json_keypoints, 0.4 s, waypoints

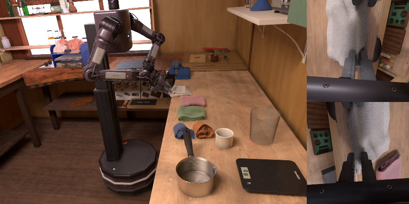R 400 -120 905, 73 14 -67, 67 0 74, 11. L 400 -28 906, 73 -15 -67, -67 0 -74, 8. Base. Camera 503 -1594 1514, -13 90 -42, 99 11 -7
{"right": {"points": [312.0, -137.0, 984.5, 389.7, -120.5, 893.3, 410.4, -120.5, 916.1]}, "left": {"points": [312.9, -9.7, 985.6, 391.1, -28.0, 895.4, 409.9, -27.9, 916.0]}, "base": [0.0, 0.0, 0.000]}

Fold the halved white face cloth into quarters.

{"right": {"points": [308.5, -137.3, 985.6, 387.9, -120.8, 896.1, 405.5, -120.9, 915.5]}, "left": {"points": [309.7, -10.0, 986.6, 389.0, -28.4, 897.6, 405.9, -28.4, 916.2]}, "base": [1.2, 0.0, 0.000]}
